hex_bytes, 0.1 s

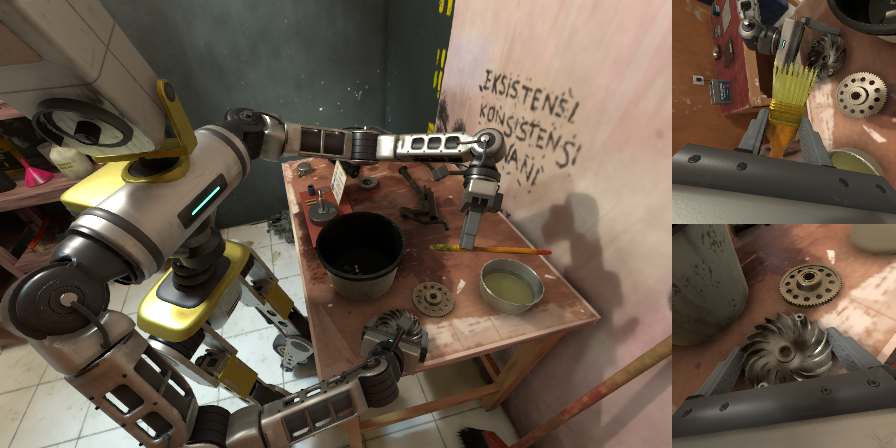R 88 677 343, 32 58 75, 92 0 -40, 106. L 223 476 417, -31 63 -71, 20 78 60, 40. Base. Camera 1474, -6 69 72, 100 9 0

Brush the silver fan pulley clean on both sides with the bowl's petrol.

8058038038077F6805671800800800800800800BAD800800800
